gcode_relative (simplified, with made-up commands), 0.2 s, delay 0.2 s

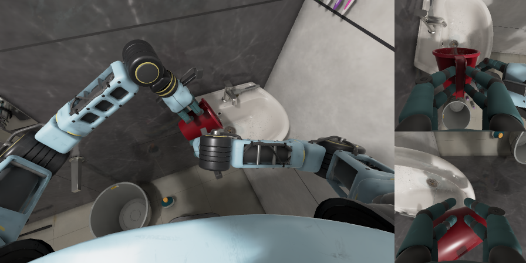R 373 -67 995, 53 -2 -85, -18 97 -13, 13, tips 19 -15 131, 19 14 131, -19 14 131, -19 -15 131. L 437 -36 1093, 10 -45 -89, -95 -29 4, 11, tips 19 14 131, 19 -13 130, -19 -13 130, -19 13 130. Base. Camera 121 -9 1504, 51 -6 -86, -12 -99 0

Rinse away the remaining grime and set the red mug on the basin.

T1 G91 G1 X-0.6 Y2.7 Z1.1 A0.0 B0.0 C0.0 S13.0
T2 G91 G1 X-4.2 Y11.7 Z-1.5 A-6.2 B-1.9 C0.2 S0.0
